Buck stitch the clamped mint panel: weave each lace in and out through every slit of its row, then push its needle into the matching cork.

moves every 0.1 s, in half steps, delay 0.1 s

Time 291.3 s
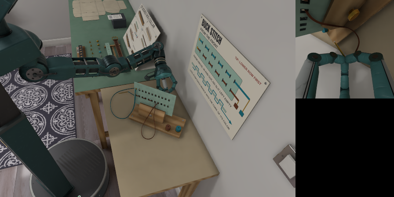C548 R538694433530580449512550586000t500493636i509505637m493504637e464664450

R476506459473480549500
R478514463477482544500
R481520470482484536500
R486522478487486529500
R490520485492490519500
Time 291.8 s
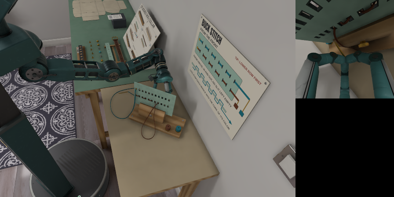C548 R532697423508576435475564572000t500493636i509505637m493504637e463670447

R495512491495494512500
R496506496
hold
hold
hold
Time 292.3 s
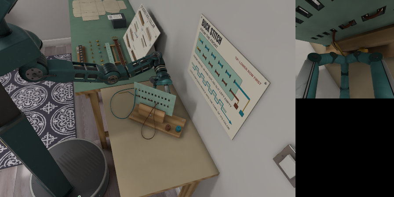C548 R531699422505574433467565569000t500493636i509505637m493504637e462673446

hold
R503496492500498502500
R504490482500496502500
R500490480
R498490486
R497490490
R497490490
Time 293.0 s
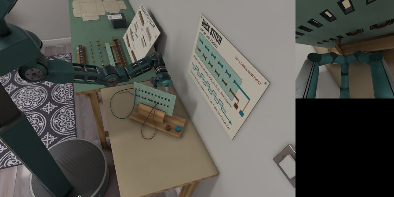C548 R531697418506574433465564569000t500493636i509505637m493504637e461676444

R497490488498500502500
R495490487
R496490485496500502500
R498490486494500501500
R499492490492500501500
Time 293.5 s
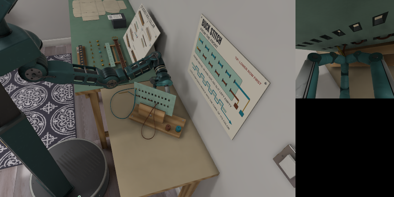C548 R530694415505573432465565567000t500493636i509505637m493504637e461678442

R499496494492500501500
R498500496490500503500
R500502498485500504500
R500502498485500504500
R500504498490500503500
